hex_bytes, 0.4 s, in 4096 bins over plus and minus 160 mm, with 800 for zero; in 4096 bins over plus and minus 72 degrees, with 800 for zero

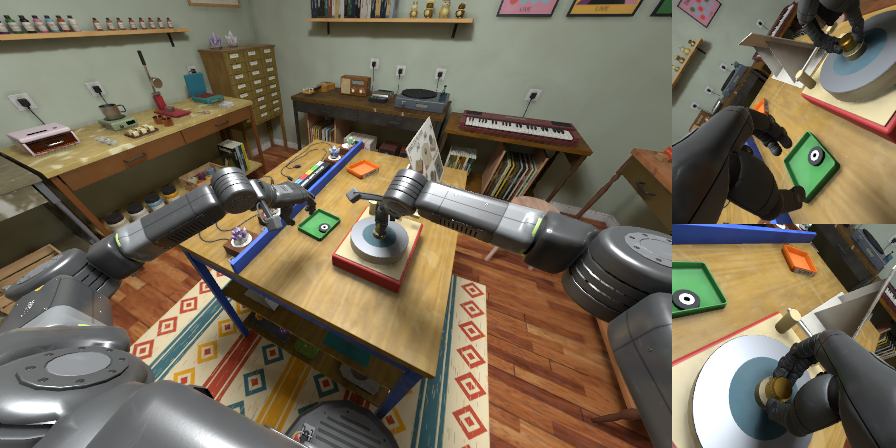R 130 447 468, 0 100 0, 9 0 100, 21, tips 17 30 124, 23 66 125, 6 65 125, -10 40 61, -21 39 55. L -100 414 483, 6 95 31, -75 25 -61, 44, tips 15 -17 124, 23 -77 125, 6 -76 125, -10 -40 66, -21 -39 60. Base. Camera 578, 0 68 73, 100 0 0

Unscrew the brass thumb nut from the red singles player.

7F58007FA7F27FA423F0D7E980280680080080080080080080280B7D37FD80E7E47FE7FE80380080080089B800800800800800800800800800800800800800800800800800800
